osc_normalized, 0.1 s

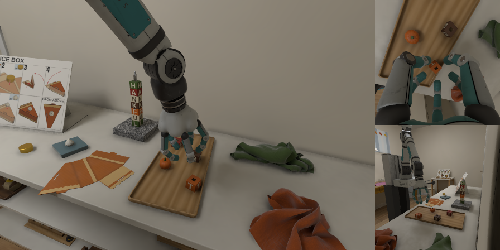R 485 -359 118, 23 -20 -95, -42 -90 9, 53, tips 0 -35 146, 32 -10 147, 20 28 147, -20 28 146, -33 -11 147. Base. Camera 34 -447 431, 87 17 -45, 23 -97 7

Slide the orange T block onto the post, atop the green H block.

[-0.032, -0.039, -0.050, 0.011, 0.011, -0.049, 0.34, 0.000, 0.000, 0.000, 0.000, 0.000, 0.000, 0.000, 0.000, 0.000, 0.000, 0.000, 0.000, 0.000, 0.000, 0.000, 0.000, 0.000, 0.000]
